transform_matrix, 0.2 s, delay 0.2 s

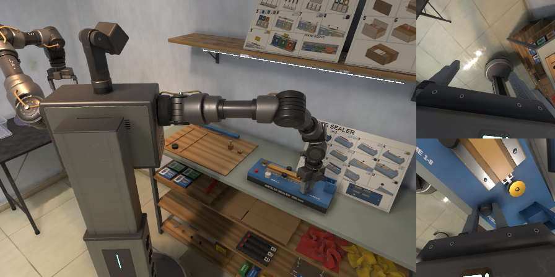R 43 -786 73, 1 0 -100, 39 -92 0, 30. L 534 381 358, 0 0 -100, 0 -100 0, 110. Base. Camera -819 -331 864, 86 -2 -52, -3 -100 -1
right matrix: 0.922 0.387 0.006 0.043 0.387 -0.922 0.005 -0.786 0.008 -0.002 -1.000 0.073; gripper: 0.030
left matrix: 1.000 0.000 -0.001 0.534 0.000 -1.000 0.000 0.381 -0.001 0.000 -1.000 0.358; gripper: 0.110
base: 0.000 0.000 0.000

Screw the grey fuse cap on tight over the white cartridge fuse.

right matrix: 0.925 0.379 0.006 0.042 0.379 -0.925 0.004 -0.787 0.007 -0.001 -1.000 0.074; gripper: 0.014
left matrix: 1.000 0.000 0.000 0.534 0.000 -1.000 0.000 0.381 0.000 0.000 -1.000 0.358
